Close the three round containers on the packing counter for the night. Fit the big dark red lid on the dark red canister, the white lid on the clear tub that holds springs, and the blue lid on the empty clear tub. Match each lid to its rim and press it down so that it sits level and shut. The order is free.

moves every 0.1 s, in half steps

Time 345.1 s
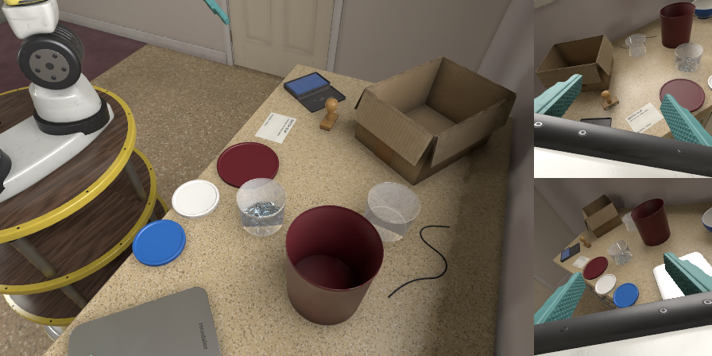C549 R414577300585538537531522408110e328503343 L488577444560546435420542457110e382501448

R498498501 L498498501
L498508490499500503500
L498522472500502504482
L501540451500504509500
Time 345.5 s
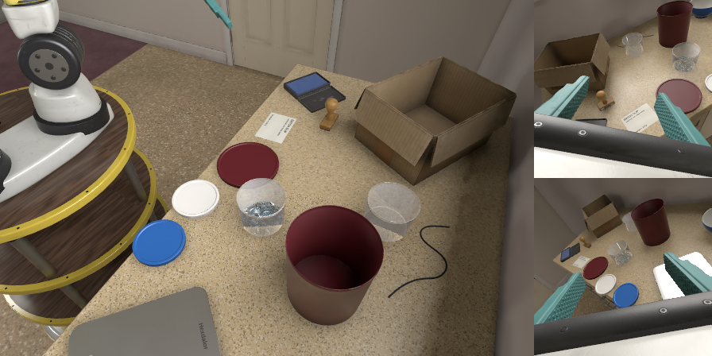C549 R414577300585538537531522408110e327503343 L488580439558548434419540458092e383501448

L502554435499504512500
L500562425500504513500
L499566419501506515500
L501566418499506516500
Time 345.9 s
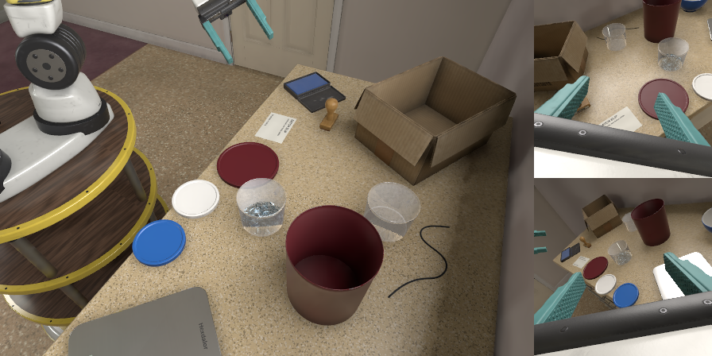C549 R414577300585538537531522408110e327503343 L489595422550554432413530461092e389502449

L501568418499506516500
L500568416499506516500
L500566416499506516500
L501566418501504515500
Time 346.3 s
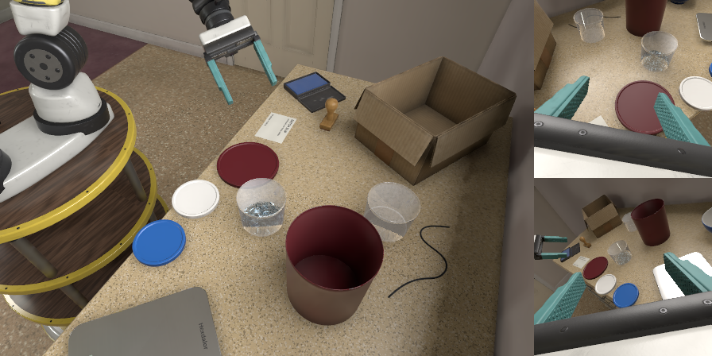C549 R414577300585538537531522408110e327503343 L489610403539559429408519465092e401505448

L499566419501504515500
L499566419499506516500
L501566418498506514500
L501564422500504513500
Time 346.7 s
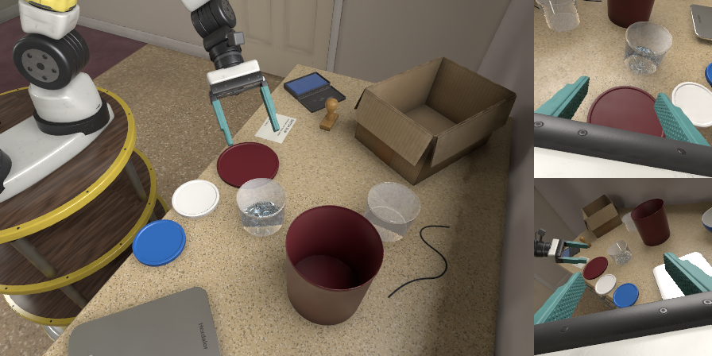C549 R414577300585538537531522408110e327503343 L490625385529562427405508468092e417510445

L500556429500504513500
L500544443499504512500
L500534458499504507500
L498520477
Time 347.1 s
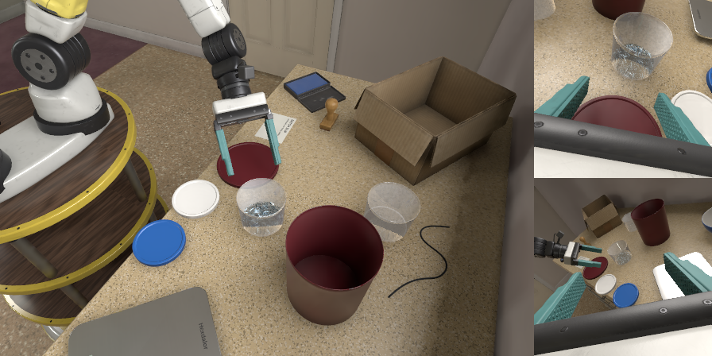C549 R414577300585538537531522408110e327503343 L490635373522564427404500471092e429517440

L498506492
hold
hold
R498500501
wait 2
L497496504
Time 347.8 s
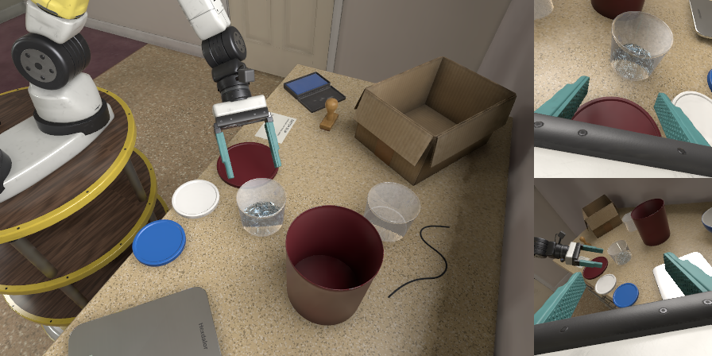C549 R414577300585538537531522408110e327503343 L490635372522564427404501471092e430517440

hold
hold
L499502498501500502500
L503518488
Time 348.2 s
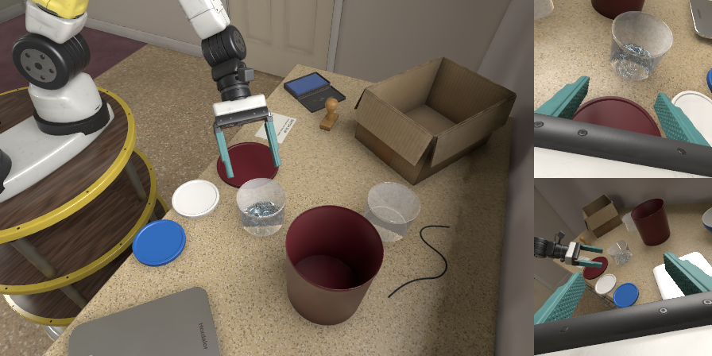C549 R414577300585538537531522408110e327503343 L490635372522564427404500471092e430517440

L503534479
L500534482
L499524494
L498514505
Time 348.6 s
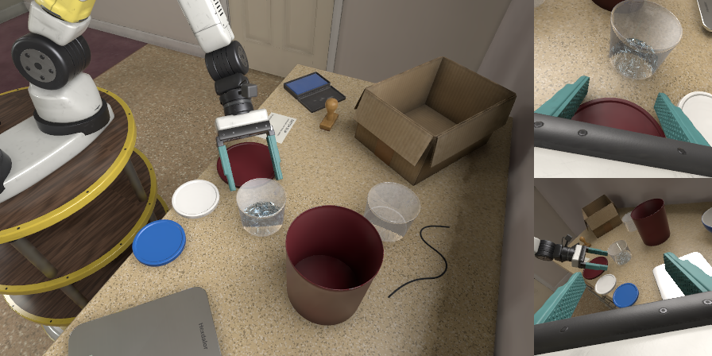C549 R414577300585538537531522408110e327503343 L491642369522565427404500471092e436521438

L493508514
L482502524
L472500535
L463500544
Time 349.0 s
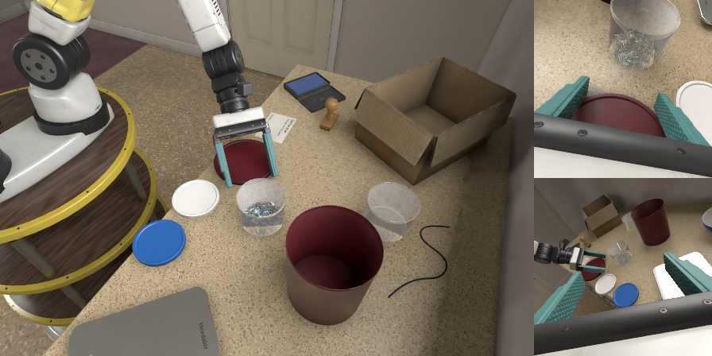C549 R414577300585538537531522408110e327503343 L488643374522564427404500471092e435521440

L459500550
L466502540
L477502526
L486502513
